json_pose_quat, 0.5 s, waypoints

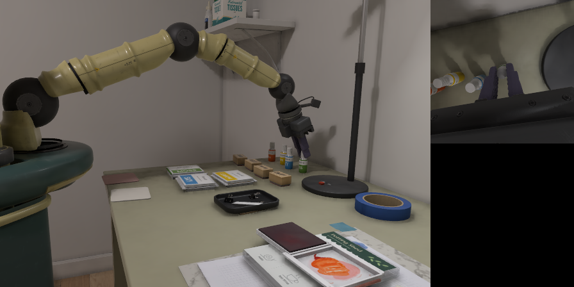R 573 -539 64, 31 -28 -91, -67 -74 0, 16. Camera -501 -714 285, 90 40 -18, 41 -91 1
{"arm": {"position": [0.573, -0.539, 0.064], "rotation": [0.078, 0.912, -0.350, 0.198], "gripper": 0.016}}

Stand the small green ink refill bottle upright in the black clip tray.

{"arm": {"position": [0.574, -0.539, 0.094], "gripper": 0.011}}
